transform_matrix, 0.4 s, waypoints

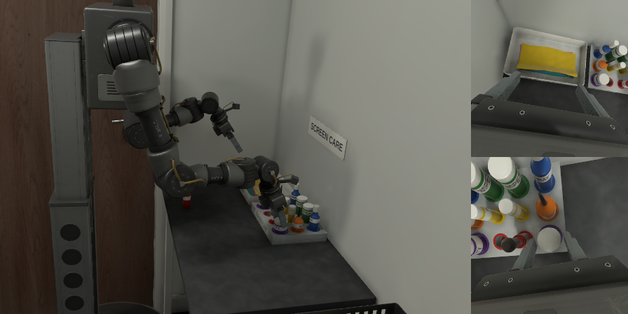R 565 -129 76, 37 6 -93, 16 -99 0, 54. L 484 278 205, 57 0 -82, 0 -100 0, 110. Base. Camera 99 -1439 797, 21 92 -34, 98 -19 7
right matrix: 0.915 0.160 0.370 0.565 0.148 -0.987 0.060 -0.129 0.375 0.000 -0.927 0.076; gripper: 0.054
left matrix: 0.821 0.003 0.571 0.484 0.001 -1.000 0.003 0.278 0.571 -0.002 -0.821 0.205; gripper: 0.110
base: 0.000 0.000 0.000

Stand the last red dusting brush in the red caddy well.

right matrix: 0.916 0.160 0.369 0.556 0.149 -0.987 0.059 -0.130 0.374 0.001 -0.928 0.108
left matrix: 0.821 0.003 0.571 0.484 0.001 -1.000 0.003 0.278 0.571 -0.002 -0.821 0.206
base: 0.000 0.000 -0.001
